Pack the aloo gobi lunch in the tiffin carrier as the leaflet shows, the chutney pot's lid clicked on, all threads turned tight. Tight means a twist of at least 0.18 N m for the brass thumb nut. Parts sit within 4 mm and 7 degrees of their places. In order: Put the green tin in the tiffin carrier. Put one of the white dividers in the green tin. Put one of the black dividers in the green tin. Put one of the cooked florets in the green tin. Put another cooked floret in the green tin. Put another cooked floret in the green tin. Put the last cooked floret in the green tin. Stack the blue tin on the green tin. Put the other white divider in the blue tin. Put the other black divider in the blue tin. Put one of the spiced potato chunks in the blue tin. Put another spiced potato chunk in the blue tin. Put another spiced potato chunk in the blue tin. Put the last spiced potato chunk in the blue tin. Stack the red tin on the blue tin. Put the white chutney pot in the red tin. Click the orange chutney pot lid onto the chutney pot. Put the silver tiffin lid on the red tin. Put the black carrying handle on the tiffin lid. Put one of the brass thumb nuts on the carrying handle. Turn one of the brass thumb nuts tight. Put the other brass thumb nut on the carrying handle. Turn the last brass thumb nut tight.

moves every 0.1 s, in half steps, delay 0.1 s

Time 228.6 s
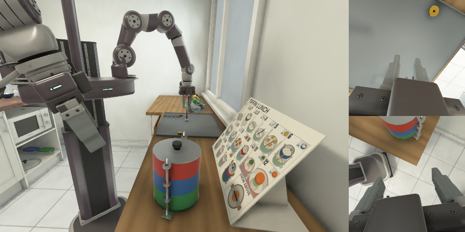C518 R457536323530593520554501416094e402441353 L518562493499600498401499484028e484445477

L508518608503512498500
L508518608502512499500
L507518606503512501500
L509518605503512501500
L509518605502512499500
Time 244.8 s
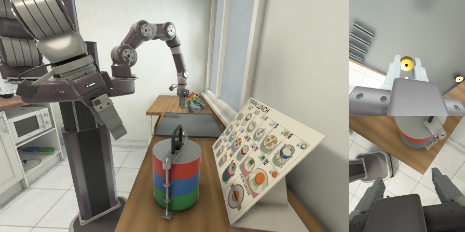C518 R462536336527593524564501424094e405440358 L512569518500600502537501407025e486450496

L495472390497458499500
L494472391496458501500
L495472392496460501500
L495472392498460501500
L495470392498460501500
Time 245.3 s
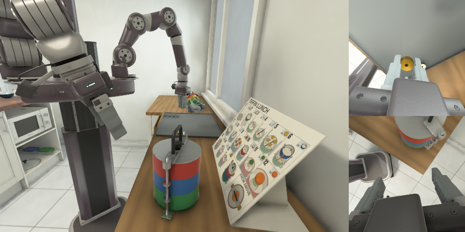C518 R462536335527593524564501424094e405440358 L511562489500600501569501428025e486439477

L494470391497460499500
L495472392497460499500
L495472392497460499500
L495472392497460499500
L495470390497458499500
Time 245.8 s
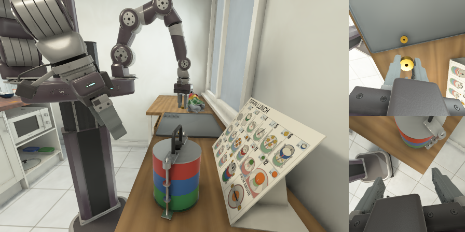C518 R462536335527593524564501424094e405440358 L511554459499600501591501459025e483432457

L496470391497458499500
L494472391496460501500
L495470390496460501500
L496470391498460501500
L495472392498460501500
